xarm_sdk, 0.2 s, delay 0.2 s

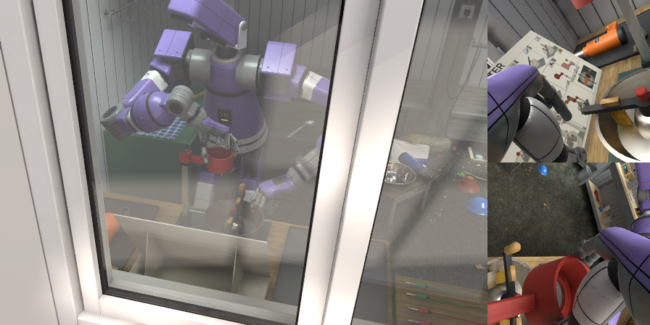R 363 65 299, 27 25 -93, -70 72 -1, 76, tips 16 2 124, 24 94 125, 6 93 125, -10 43 56. L 428 221 174, 13 -22 -97, -49 84 -26, 23, tips 15 -20 124, 15 -73 125, 7 -44 74, -10 -40 66. Base. Camera 1659 399 1087, -84 -17 -51, -22 97 5
right.set_servo_cartesian([362.7, 65.2, 298.8, -179.5, 21.8, -135.7])
right.set_gripper_position(676)
right.move_thumb(15.8, 2.4, 124.3)
right.move_index(23.6, 94.1, 125.4)
right.move_middle(6.1, 93.3, 125.1)
right.move_ring(-10.0, 43.3, 55.6)
left.set_servo_cartesian([428.3, 221.1, 173.6, -165.1, -0.2, -149.8])
left.set_gripper_position(208)
left.move_thumb(15.2, -19.9, 124.2)
left.move_index(15.3, -73.1, 125.4)
left.move_middle(6.6, -43.7, 74.4)
left.move_ring(-10.0, -40.1, 66.2)
base.move(0.0, 0.0, 0.0)

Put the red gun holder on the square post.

right.set_servo_cartesian([362.8, 64.9, 295.9, -179.3, 21.7, -135.7])
right.set_gripper_position(547)
right.move_thumb(15.7, 18.4, 124.3)
right.move_index(22.6, 85.1, 126.4)
right.move_middle(6.1, 85.3, 125.2)
right.move_ring(-10.0, 42.9, 56.0)
left.set_servo_cartesian([428.2, 221.2, 173.6, -165.1, -0.2, -149.8])
left.set_gripper_position(210)
left.move_thumb(15.1, -19.9, 124.2)
left.move_index(15.3, -73.8, 125.4)
left.move_middle(6.6, -43.8, 74.5)
left.move_ring(-10.0, -40.1, 66.3)
base.move(0.0, 0.1, 0.0)
